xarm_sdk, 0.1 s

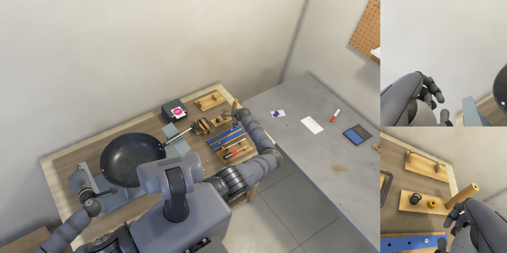R 514 -647 92, 0 1 -100, 86 -51 0, 9, tips 18 30 106, 18 64 107, 7 44 74, -10 41 66, -21 39 60. L 525 198 254, 64 -1 -77, -77 1 -64, 4, tips 18 -33 106, 18 -61 107, 7 -43 74, -10 -40 66, -21 -39 60. Base. Camera -292 187 1478, 52 -34 -78, -53 -84 2
right.set_servo_cartesian([514.2, -646.7, 91.9, -180.0, -0.4, 59.5])
right.set_gripper_position(78)
right.move_thumb(17.6, 30.2, 106.0)
right.move_index(17.6, 64.1, 107.4)
right.move_middle(6.6, 43.9, 73.7)
right.move_ring(-10.3, 40.5, 66.2)
right.move_little(-21.4, 38.9, 59.6)
left.set_servo_cartesian([525.0, 198.0, 254.2, -140.2, 0.1, -90.7])
left.set_gripper_position(32)
left.move_thumb(17.8, -33.4, 106.2)
left.move_index(18.0, -60.8, 107.4)
left.move_middle(6.6, -43.2, 73.9)
left.move_ring(-9.6, -40.3, 65.5)
left.move_little(-21.4, -39.0, 59.6)
base.move(0.0, 0.0, 0.0)

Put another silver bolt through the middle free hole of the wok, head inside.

right.set_servo_cartesian([516.2, -648.1, 67.7, -180.2, -0.2, 59.0])
right.set_gripper_position(79)
right.move_thumb(17.6, 30.1, 106.0)
right.move_index(17.3, 64.1, 107.3)
right.move_middle(6.6, 43.6, 73.2)
right.move_ring(-10.3, 40.3, 65.5)
right.move_little(-21.2, 38.9, 59.5)
left.set_servo_cartesian([524.9, 198.6, 254.1, -140.2, 0.0, -90.7])
left.set_gripper_position(34)
left.move_thumb(17.8, -33.3, 106.3)
left.move_index(17.7, -60.9, 107.5)
left.move_middle(6.6, -43.2, 73.2)
left.move_ring(-9.6, -40.5, 64.8)
left.move_little(-21.3, -39.0, 59.7)
